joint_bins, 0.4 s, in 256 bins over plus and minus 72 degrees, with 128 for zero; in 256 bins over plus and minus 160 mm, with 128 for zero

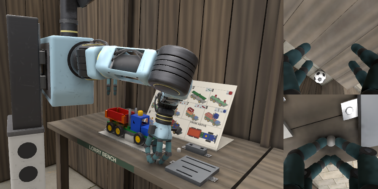R joints 96 75 -122 132 -98 76 -36, 286 -267 20, -21 -1 -98, 5 -100 0, 11, tips 19 -13 131, 19 14 131, -19 6 131, -19 -6 130. L joints 87 87 -83 128 -87 94 -73, 363 330 160, 0 0 -100, -41 -91 0, 70, tips 18 43 131, 19 -43 131, -19 -43 131, -19 43 131. Torso joints 650. Base. Camera -141 -899 389, 49 85 -18, 87 -49 4

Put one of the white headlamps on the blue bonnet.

130 129 129 129 130 130 128 0 128 126 128 128 130 129 128 130 129 128 126 129 128 128 128 128 128 128 128 161 128 128 128 128 128 128 128 128 128 128 128 128 128 128 128 128
